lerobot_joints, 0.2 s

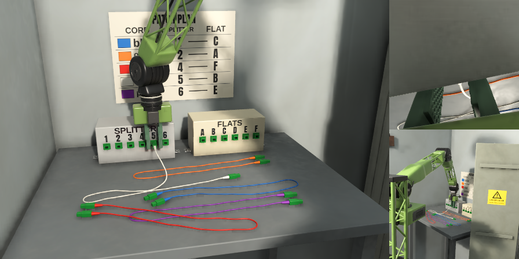R joints 1 67 74 0 40 30, 1032 -23 50, -2 0 -100, -52 -85 1, 26. Torso joints 874. Base. Camera 212 545 444, 71 -63 -32, -67 -74 -1
{"j1.pos": 1.3, "j2.pos": 66.9, "j3.pos": 74.4, "j4.pos": -0.3, "j5.pos": 39.9, "j6.pos": 30.4, "grip.pos": 25, "t1.pos": 874.2, "forward.pos": 0.0, "left.pos": 0.0, "turn_left.pos": 0.0}

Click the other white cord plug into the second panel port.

{"j1.pos": 1.3, "j2.pos": 66.9, "j3.pos": 74.5, "j4.pos": -0.3, "j5.pos": 39.8, "j6.pos": 30.4, "grip.pos": 25, "t1.pos": 874.2, "forward.pos": 0.1, "left.pos": 0.0, "turn_left.pos": 0.0}
